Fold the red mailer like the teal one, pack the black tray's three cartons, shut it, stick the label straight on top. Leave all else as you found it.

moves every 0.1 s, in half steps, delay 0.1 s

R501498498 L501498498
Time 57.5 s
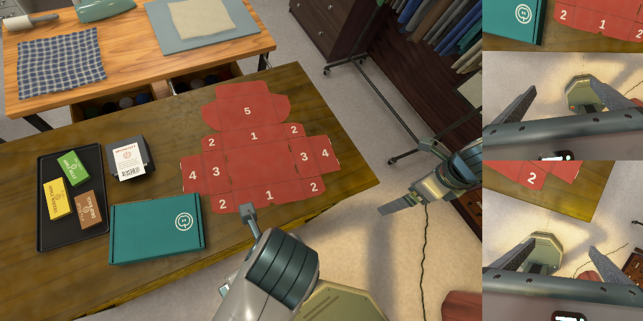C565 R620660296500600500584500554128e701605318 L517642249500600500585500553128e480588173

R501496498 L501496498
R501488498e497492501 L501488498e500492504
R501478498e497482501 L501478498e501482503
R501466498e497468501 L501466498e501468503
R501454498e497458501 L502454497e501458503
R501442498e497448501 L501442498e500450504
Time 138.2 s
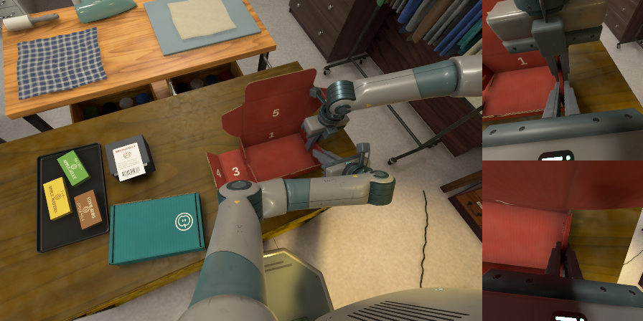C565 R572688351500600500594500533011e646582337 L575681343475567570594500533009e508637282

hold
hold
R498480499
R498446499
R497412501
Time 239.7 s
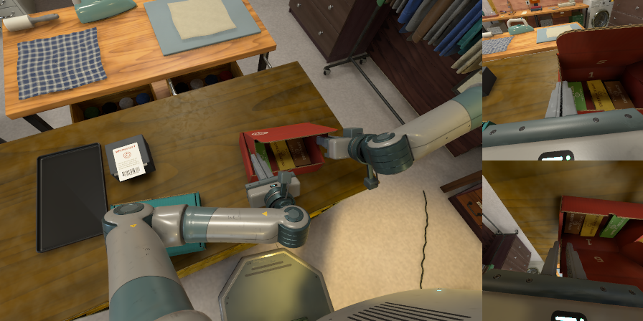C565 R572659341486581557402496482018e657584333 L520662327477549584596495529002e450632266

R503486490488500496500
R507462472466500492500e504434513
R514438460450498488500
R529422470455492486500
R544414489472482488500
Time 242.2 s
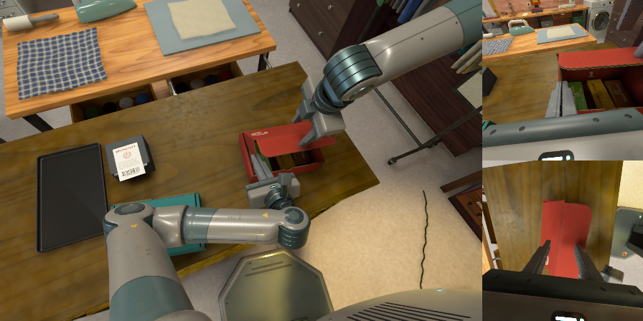C565 R548642334496598517522517404057e628549343 L519662327477548585596496529002e451632266

R501540498 L501496498
R503522499
hold
R501504503 L502498492
L509494464e510534462
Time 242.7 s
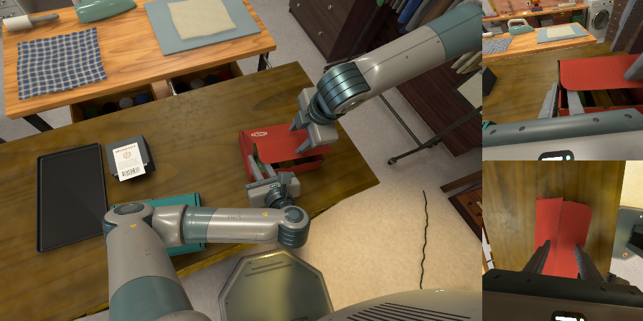C565 R547648333496599516523517404057e627553343 L519662327477549584596495529018e451632266

Re497496501 L510490436e514560420
L472498436e480556385
L422506459e432514387
L381514491e390468408
L370518517498500499500e376430448
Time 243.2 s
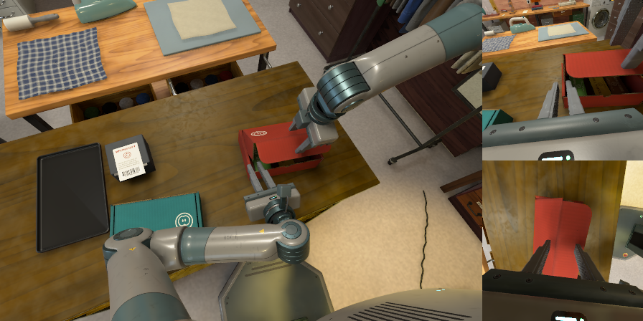C565 R548648334496599516523517404057e627552343 L517662318477549584596495529018e449639252

L385518545481502497500e390408496
L407516565460502491500e409398534
L431510579444504487500e434394563
L453506588437504484500
L467500596434504485500
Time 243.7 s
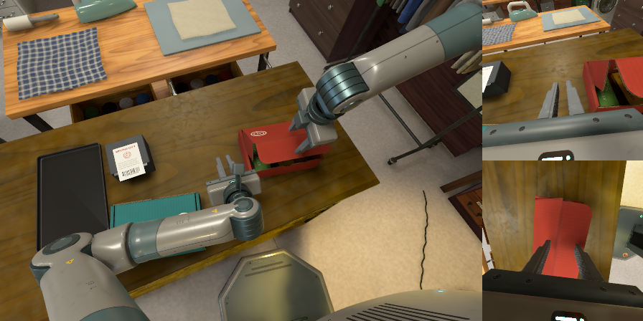C565 R547648334496599516523517404057e627552343 L494666327479563575596497528018e428623250

L476500605430504483500
L481500614425504480500
L491500612428504479500
L507500602431504481500
L521502591437504482500
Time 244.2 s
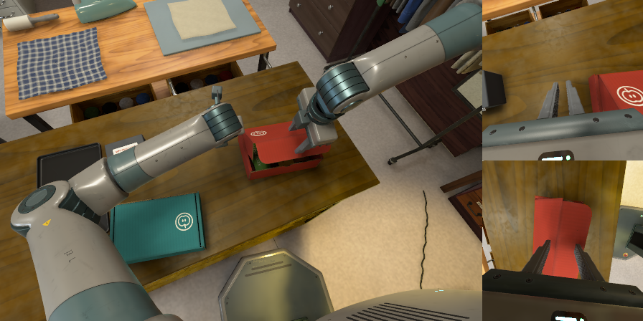C565 R547648334496599516522517404057e627552343 L488667351491594533596500526018e432605275

L535506576443504485500
L550510557447504485500
L562512542450504488500
L573514533454504488540
L596516528470502494540e640480578
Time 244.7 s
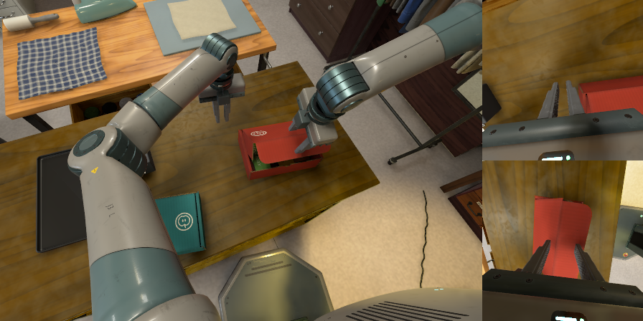C565 R547648334496599516522517404057e627552343 L496669365502600493597500523019e456599297

L616520523484500496540e631490560
L630524518496500500540e623498544
L635528512500500500540
L634532501502500501519
L624534489
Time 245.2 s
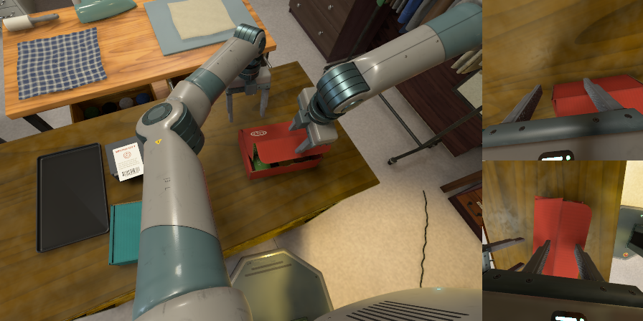C565 R547648334496599516522517404057e627552343 L520674370505598482597500523110e480598306

L586524485
L545514487
hold
L502500496
hold
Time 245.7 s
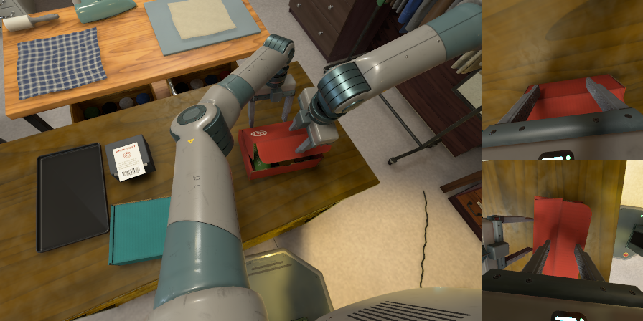C565 R548648334496599516522517404057e627552343 L533678368504598483597500523110e487601307

hold
L501498494500498500500
L501500485
R499508506506498501500 L500500482500496500500
R498522517516498504500
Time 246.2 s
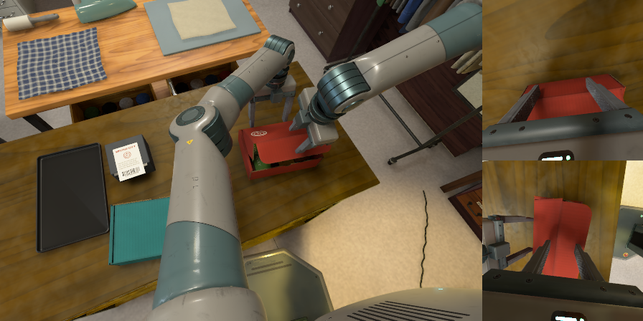C565 R548648334496599516522517404057e627552343 L534678368504598483597500524110e487601306

R496544521522496505500
R496562516524498505500
R496568512524498505500
R497564510524500505500
R499556506522500505500
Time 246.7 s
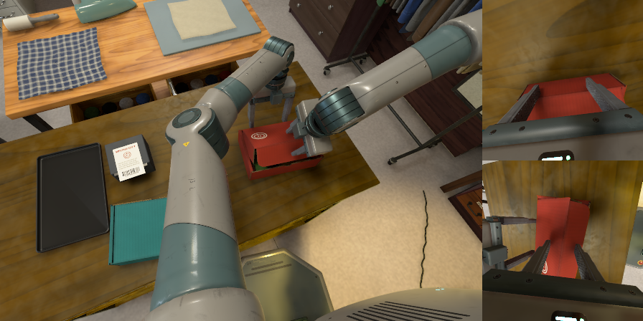C565 R547658337493596529523530407058e626559344 L533678367504599484597500525110e485602306

R500552500
R501550494512500504500e487546495
R502548492513500505500
R503536490513500505500
R502524492
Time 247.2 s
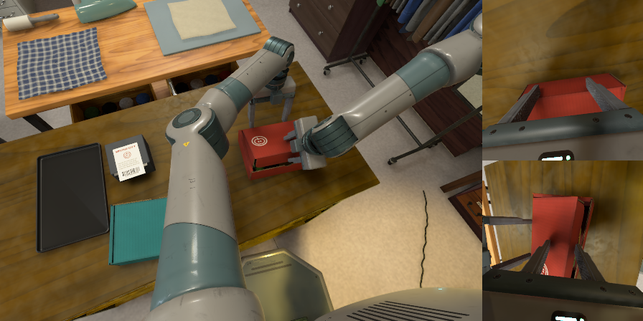C565 R547668336490591539522541411058e623570343 L533679367504599484597500525110e485602306

hold
hold
hold
R501500498498500499500
R501500498490500497500
R501500498480500495500
